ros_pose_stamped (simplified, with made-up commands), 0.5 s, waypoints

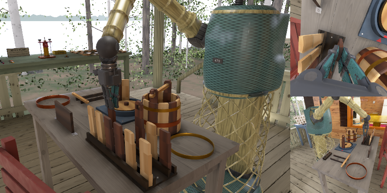R 831 -86 933, -3 0 -100, -100 5 3, 11. Base. Camera 1326 687 1271, -63 -71 -32, -75 66 1
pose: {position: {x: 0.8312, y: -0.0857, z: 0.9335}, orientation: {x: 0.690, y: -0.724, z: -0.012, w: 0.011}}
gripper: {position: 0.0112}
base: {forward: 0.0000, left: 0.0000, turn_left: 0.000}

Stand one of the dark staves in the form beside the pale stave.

pose: {position: {x: 0.8264, y: -0.0895, z: 0.9796}, orientation: {x: 0.693, y: -0.721, z: -0.013, w: 0.012}}
gripper: {position: 0.0000}
